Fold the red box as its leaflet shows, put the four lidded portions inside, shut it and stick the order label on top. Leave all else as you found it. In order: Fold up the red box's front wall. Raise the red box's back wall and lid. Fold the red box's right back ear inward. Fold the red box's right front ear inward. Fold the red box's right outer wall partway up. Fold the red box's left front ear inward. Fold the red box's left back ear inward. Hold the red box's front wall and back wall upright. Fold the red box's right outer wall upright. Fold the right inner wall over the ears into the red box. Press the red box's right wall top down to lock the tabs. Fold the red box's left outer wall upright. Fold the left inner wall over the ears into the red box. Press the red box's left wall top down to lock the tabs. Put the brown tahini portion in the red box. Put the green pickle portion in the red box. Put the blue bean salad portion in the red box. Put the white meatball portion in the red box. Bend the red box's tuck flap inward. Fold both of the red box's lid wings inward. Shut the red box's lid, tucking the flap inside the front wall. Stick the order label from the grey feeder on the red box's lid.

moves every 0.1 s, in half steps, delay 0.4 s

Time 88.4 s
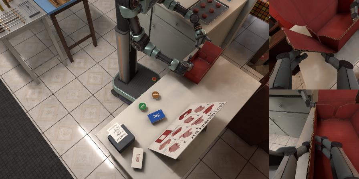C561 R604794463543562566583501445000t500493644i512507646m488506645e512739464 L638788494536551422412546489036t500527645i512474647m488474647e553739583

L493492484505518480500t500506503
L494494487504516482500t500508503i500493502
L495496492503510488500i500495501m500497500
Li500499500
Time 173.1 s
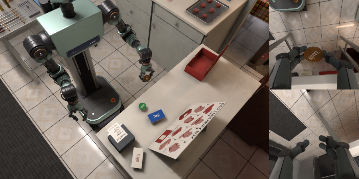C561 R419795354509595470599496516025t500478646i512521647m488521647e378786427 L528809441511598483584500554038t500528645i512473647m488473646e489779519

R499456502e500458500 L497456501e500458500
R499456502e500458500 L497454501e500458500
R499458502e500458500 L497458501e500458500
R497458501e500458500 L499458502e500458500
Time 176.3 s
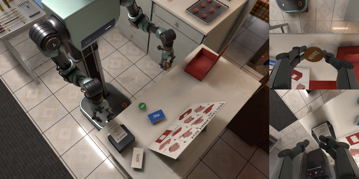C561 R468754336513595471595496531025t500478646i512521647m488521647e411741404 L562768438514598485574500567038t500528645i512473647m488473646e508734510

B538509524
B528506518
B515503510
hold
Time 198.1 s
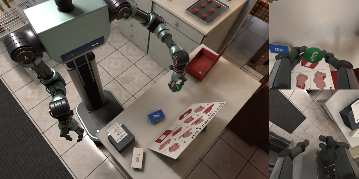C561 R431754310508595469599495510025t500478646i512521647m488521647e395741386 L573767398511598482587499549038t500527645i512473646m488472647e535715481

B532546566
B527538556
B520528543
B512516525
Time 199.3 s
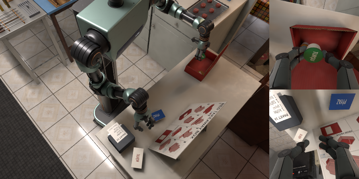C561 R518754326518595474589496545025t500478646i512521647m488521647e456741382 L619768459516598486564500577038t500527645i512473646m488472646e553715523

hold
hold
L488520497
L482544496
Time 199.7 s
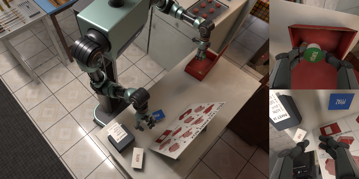C561 R520754326517595473589496545025t500478646i512521647m488521647e457741383 L620769459516598486564500577038t500527645i512473646m488472646e553715522

L482556496
L489552498
L494550499
L496552500
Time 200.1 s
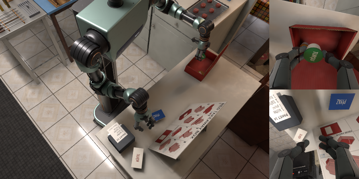C561 R519753326517595474589496545025t500478646i512521647m488521647e456741383 L619769459516598486564500577038t500527645i512473646m488472647e552716522

L497552501
L497548501
L498534499
L498520499
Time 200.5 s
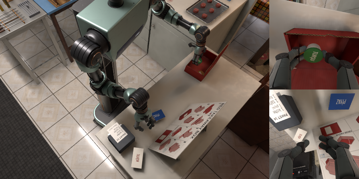C561 R519753326517595474589496545025t500478646i512521647m488521647e457741383 L617781458516598486564500577038t500527645i512473646m488472647e546723517

L498514499
L497514501
hold
hold
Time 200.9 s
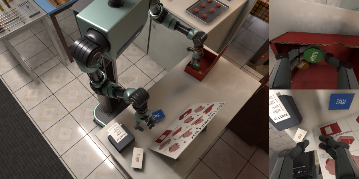C561 R519753326517595474589496545025t500478646i512521647m488521647e457741383 L617791458516598486564500577038t500527645i512473646m488472647e543727513

hold
hold
hold
hold
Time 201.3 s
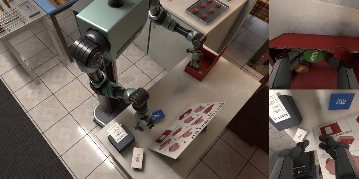C561 R519753326517595474589496545025t500478646i512521647m488521647e457741383 L617794458516598486564500577038t500527645i512473646m488472647e542728511

L500498500
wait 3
Lt500493498i500505499m500506499
Lt500499500i500501500m500501500
Lt500502500i500499500m500499500
Lt500503500i500497500m500497500
Lt500503500i500496500m500496500
Lt500506500i500494500m500494500
Lm500496500
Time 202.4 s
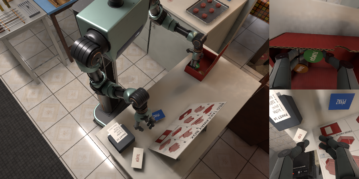C561 R519753326517595474589496545025t500478646i512521647m488521647e457741383 L617794458516598486564500577040t500529645i512472646m488471647e542728511

hold
hold
hold
hold
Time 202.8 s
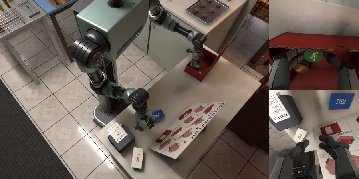C561 R519753326517595474589496545025t500478646i512521647m488521647e457741383 L617794458516598486564500577049t500533645i512467646m488466647e542728511

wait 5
L497496501494500506500
L497492501483500516500
L498488503474500524500
L500488504470500526500
L500490504468500525500
L501490503469500523500
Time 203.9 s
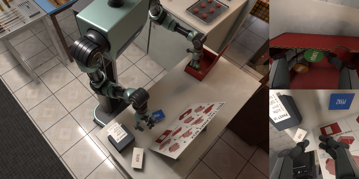C561 R519754326517595474589496545025t500478646i512521647m488521647e457741383 L617794458515598485564502577053t500536645i512466646m488465647e543728511

L500490500471500524500t500498500i500502500m500502500
L498490499471500524500t500493499i500505499m500506499
L496492495472500523500t500495500i500505500m500505500
L489496491477500519500t500498500i500501500m500502500
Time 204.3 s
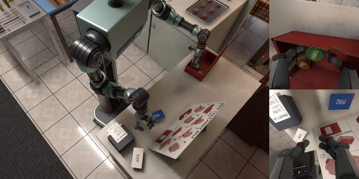C561 R519753326517595474589496545025t500478646i512521647m488521647e457741383 L617793459498594465561529574053t500536645i512465646m488465647e549722516

L482500484484500514500t500494499i500505500m500505499
L479502477491500506500t500498500i500501500m500501500
L481488481499500502500t500493499i500505499m500505499
L489466495506500494500t500502501i500500501m500499501
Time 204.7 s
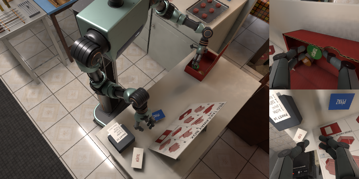C561 R519753326517595474589496545025t500478646i512521647m488521647e457741383 L617791458483583447554553565045t500531645i512469646m488469646e554720515

L494446506515500488500t500511501i500491501m500491501
L493440507519500484500t500513501i500489501m500489501
L490440505523500481500
L489442507524500480500
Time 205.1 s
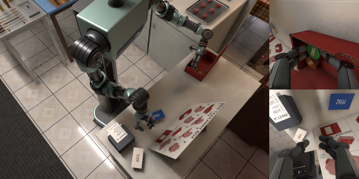C561 R519753326517595474589496545025t500478646i512521647m488521647e456741383 L613790454478578441551561561038t500527645i512472646m488472646e554722513

L488444504524500480500
L488444504524500480500
L489456503517500484500
L493476503
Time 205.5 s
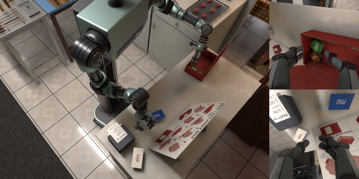C561 R519753326517595473589496545025t500478646i512521647m488521647e456741383 L612780456487587452556547568057t500538646i512463647m488463647e553714523

L497492501501500498500
hold
hold
L480496464506502494500t500508500i500492500m500492500
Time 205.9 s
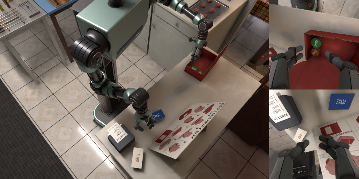C561 R519754326517595474589496545025t500478646i512521647m488521647e457741383 L611769457499594466561527574060t500539646i512462647m488462647e554704531

L462496429511502490500t500517500i500483500m500483500
L454492410515502488500t500523500i500476500m500476500
L456492411515502488500t500525499i500475499m500475499
L458492415514502490500t500516500i500483499m500483499
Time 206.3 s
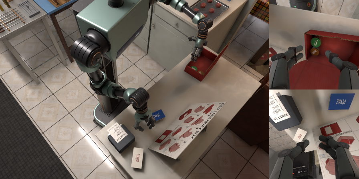C561 R519753326517595474589496545025t500478646i512521647m488521647e457741383 L611769457500594467561526575060t500539646i512462647m488462647e554704532

L461494419514500490500t500509499
L461494422512500489500
L460496421512502489500
L466494437511502490500
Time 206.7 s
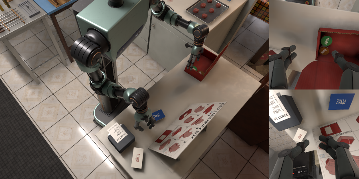C561 R519753326517595474589496545025t500478646i512521647m488521647e457741383 L603768442507597475564515575106t500562646i512439647m488439647e545727512

L481496467508500495500
L493498493
hold
hold
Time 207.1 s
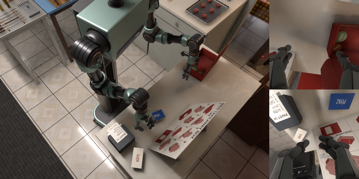C561 R519753326517595473589496545025t500478646i512521647m488521647e457741383 L596767425514598483566504575123t500571645i512430647m488430647e529741479

hold
hold
B498496493
B494487479
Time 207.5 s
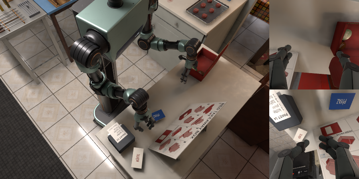C561 R519754326518595474589496545025t500478646i512521647m488521647e457741383 L593767421516598486566500575124t500571645i512430647m488430647e523741468

B489476462
B484467448
B480461436
B478457430
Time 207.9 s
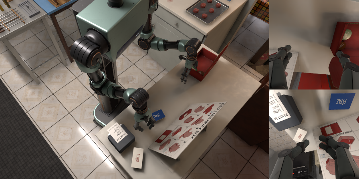C561 R518754326517595473589496545025t500478646i512521647m488521647e456741383 L593767420516598486566500575124t500571645i512430647m488430647e523741468

B478456428
B479458430
B480462436
B484468447
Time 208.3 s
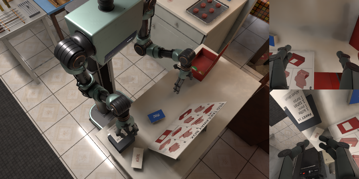C561 R491754313513595471595496532025t500478646i512521647m488521647e436741379 L578767397513598484576500565124t500571645i512430647m488430647e515741454

B488475459
B493486476
hold
hold
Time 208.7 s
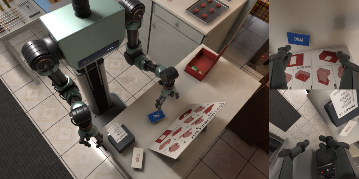C561 R448754303508595469599496512025t500478646i512521647m488521647e409741378 L550767367510598482587500549124t500571645i512430647m488430647e501741436

hold
hold
hold
hold
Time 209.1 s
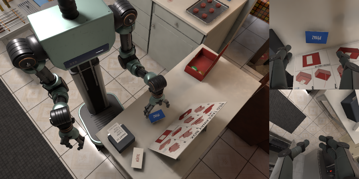C561 R430754301506595469600496504025t500478646i512521647m488521647e398741379 L537767356509598481591499541124t500571645i512430647m488430647e495741429

hold
hold
L503500502
hold
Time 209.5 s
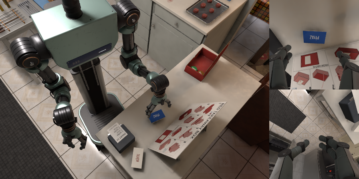C561 R432754301505595469600496504025t500478646i512521647m488521647e399741379 L539767357509598481591500542124t500571645i512430647m488430647e495741430

L499500502
L498518503
L499544506
L499560509
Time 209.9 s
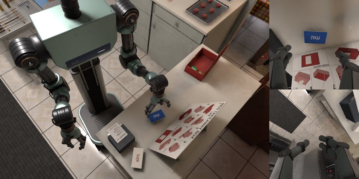C561 R432754301505595469600496504025t500478646i512521647m488521647e398741379 L539767357509598481591500542124t500571645i512430647m488430647e495741429

L501564510500498500500
L500542507
L501516503
hold
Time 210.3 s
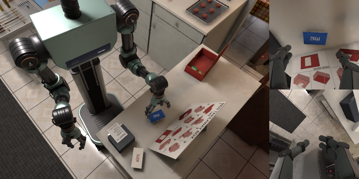C561 R431754301505595469600496504025t500478646i512521647m488521647e398741379 L539771357509598481591500542124t500571645i512430647m488430647e494742431

hold
L497518501
L496538502
L498546503
